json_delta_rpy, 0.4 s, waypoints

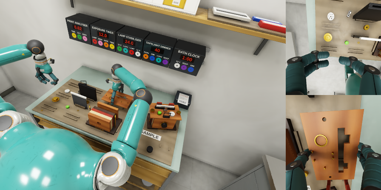R 591 5 70, 0 0 -100, 100 0 0, 118, tips 0 -67 147, 12 68 147, -12 68 148. L 402 360 194, 0 0 -100, 5 -100 0, 21, tips 0 21 128, 12 -17 130, -12 -18 130. Base. Camera -101 -327 823, 72 15 -68, 32 -94 13

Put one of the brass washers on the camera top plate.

{"right": {"position": {"x": -26.7, "y": 0.6, "z": 74.9}, "rotation": {"roll": 0.3, "pitch": 0.5, "yaw": 0.4}, "grip": 0.82, "thumb": {"thumb_x": 0.0, "thumb_y": 29.8, "thumb_z": 2.9}, "index": {"index_x": 0.0, "index_y": -24.2, "index_z": 3.8}, "middle": {"middle_x": 0.0, "middle_y": -24.2, "middle_z": 3.8}}, "left": {"position": {"x": -61.0, "y": 31.3, "z": -64.0}, "rotation": {"roll": -0.5, "pitch": 0.0, "yaw": -3.3}, "grip": 0.18, "thumb": {"thumb_x": 0.0, "thumb_y": -0.4, "thumb_z": 0.8}, "index": {"index_x": 0.0, "index_y": -2.5, "index_z": 0.5}, "middle": {"middle_x": 0.0, "middle_y": -2.2, "middle_z": 0.3}}, "base": {"forward": -0.5, "left": -0.1, "turn_left": 0.0}}
